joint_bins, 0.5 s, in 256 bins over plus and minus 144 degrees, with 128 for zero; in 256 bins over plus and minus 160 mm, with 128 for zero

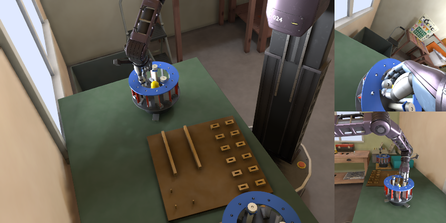R joints 104 42 -144 70 107 -81 158, 483 -390 1032, 11 8 -99, -76 -64 -14, 17, tips 13 23 104, 21 53 106, 4 53 105, -9 36 47, -18 35 43. Torso joints 814. Base. Camera 1108 347 1853, -48 -48 -73, -63 77 -9

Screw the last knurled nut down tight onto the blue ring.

130 129 128 131 125 129 125 88 125 112 131 130 141 131 128 138 130 128 128 128 128 128 128 128 128 128 128
